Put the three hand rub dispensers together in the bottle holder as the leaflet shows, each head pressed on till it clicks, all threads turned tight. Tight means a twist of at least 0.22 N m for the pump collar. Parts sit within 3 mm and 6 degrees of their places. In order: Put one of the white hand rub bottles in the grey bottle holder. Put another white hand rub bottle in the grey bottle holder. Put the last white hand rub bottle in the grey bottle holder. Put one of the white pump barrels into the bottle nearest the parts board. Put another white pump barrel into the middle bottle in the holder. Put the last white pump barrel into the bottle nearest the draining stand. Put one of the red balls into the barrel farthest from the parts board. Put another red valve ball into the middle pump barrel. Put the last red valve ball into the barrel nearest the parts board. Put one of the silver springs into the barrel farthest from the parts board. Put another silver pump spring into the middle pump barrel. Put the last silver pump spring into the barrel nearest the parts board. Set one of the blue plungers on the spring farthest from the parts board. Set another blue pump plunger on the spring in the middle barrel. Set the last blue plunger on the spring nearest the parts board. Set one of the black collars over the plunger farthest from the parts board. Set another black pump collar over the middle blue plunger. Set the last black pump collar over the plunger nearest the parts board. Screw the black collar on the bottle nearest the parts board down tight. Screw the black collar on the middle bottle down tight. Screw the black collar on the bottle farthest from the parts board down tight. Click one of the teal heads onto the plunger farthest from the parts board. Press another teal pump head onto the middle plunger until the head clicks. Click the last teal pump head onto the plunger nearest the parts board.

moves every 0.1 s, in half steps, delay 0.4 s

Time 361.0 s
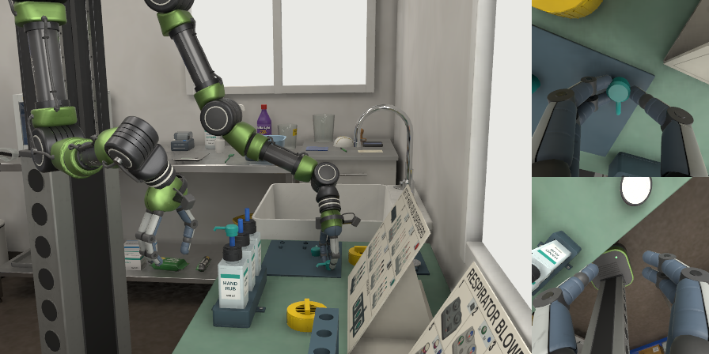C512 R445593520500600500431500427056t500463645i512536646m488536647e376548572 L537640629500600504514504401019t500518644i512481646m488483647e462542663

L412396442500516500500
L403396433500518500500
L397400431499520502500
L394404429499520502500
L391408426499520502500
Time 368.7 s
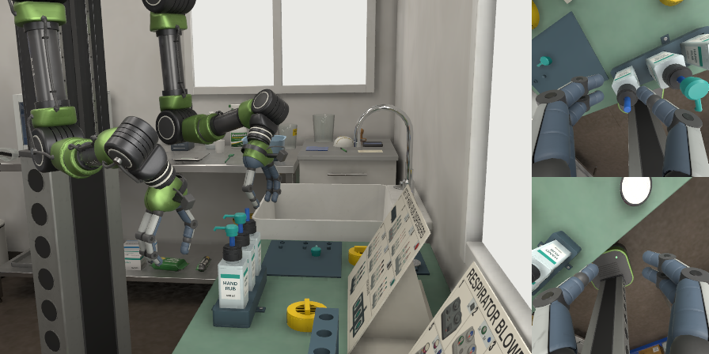C512 R445593520500600500431500427056t500463645i512536646m488536647e376548571 L493590608512599500433508426041t500530645i512471647m488471646e429548671

L564572595531594481500
L565574598533594491500
L569576600533592500500
L570578602533584515500
L570574598530572527500
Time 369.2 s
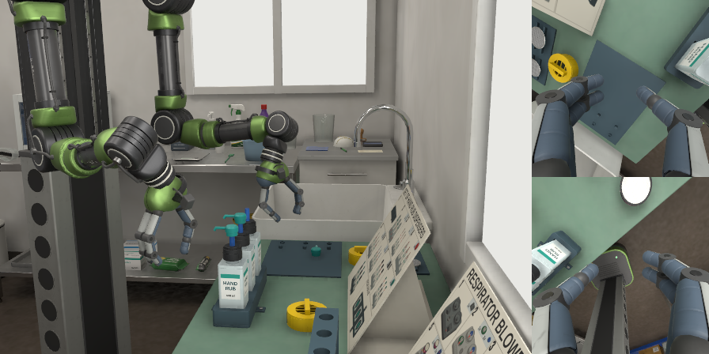C512 R445593520500600500431500427056t500463645i512536646m488536647e377548571 L507605629532594490408529473041t500530645i512471647m488471646e426548673

L561562583524548535500
L548548564519526535500
L532530541512510526500
L517516525508502517500
L507506514
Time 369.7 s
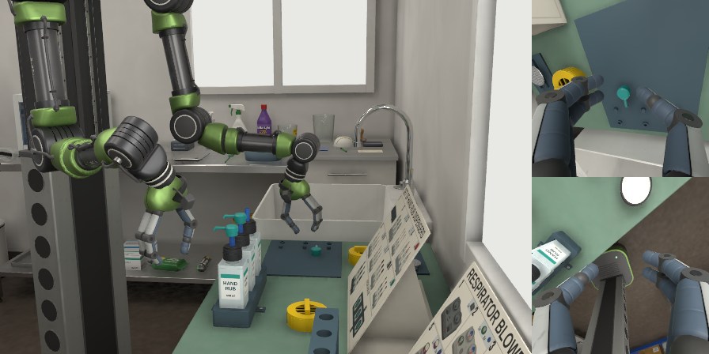C512 R445593520500600500431500427056t500463645i512536646m488536647e376548571 L523623653523597490415525547041t500530645i512471647m488471646e442547669

hold
hold
hold
hold
hold
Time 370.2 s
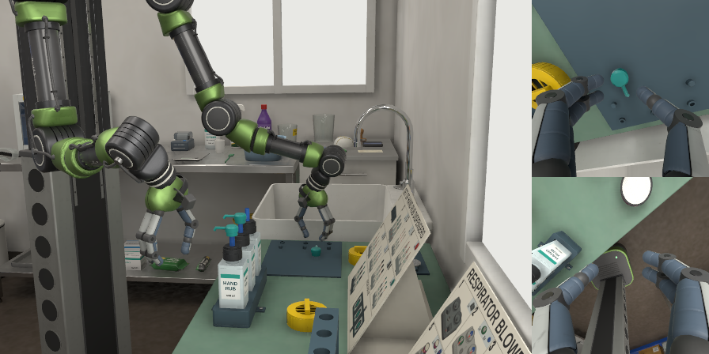C512 R445593520500600500432500427056t500463645i512536646m488536647e376548572 L529631662503600497418505557041t500530645i512471647m488471646e462542667

hold
L498500499
hold
hold
hold
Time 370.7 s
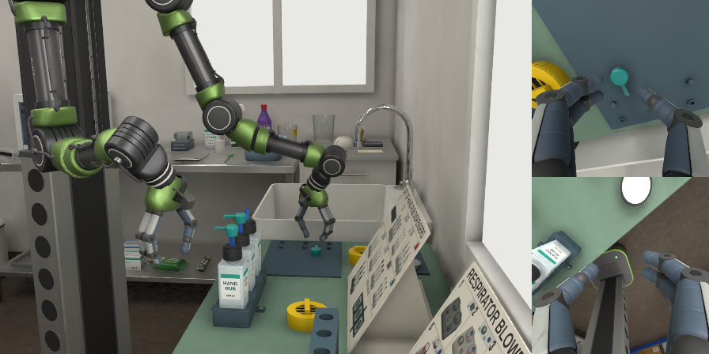C512 R445593520500600500431500427056t500463645i512536646m488536647e376548571 L529631662503600497418504557041t500530645i512471647m488471646e463541667

L499516497500502500500t500497500i500502500m500502500
L499532497t500486497i500511498m500510498
L499548497t500495499i500504499m500504499
L500550500t500484495i500513497m500513497
L497542501t500506502i500497501m500497501
L497528501
L497514501t500511503
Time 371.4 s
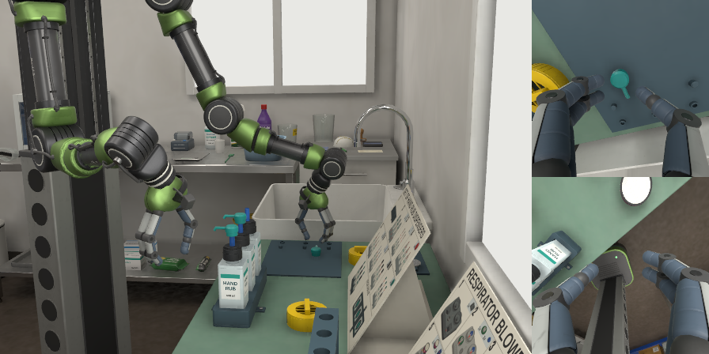C512 R445593520500600500431500427056t500463645i512536646m488536647e376548571 L529633662503600497419504558036t500526645i512473646m488473646e464541666

Lm500496501
Lt500502500
hold
hold
Lt500495500i500505500m500505500
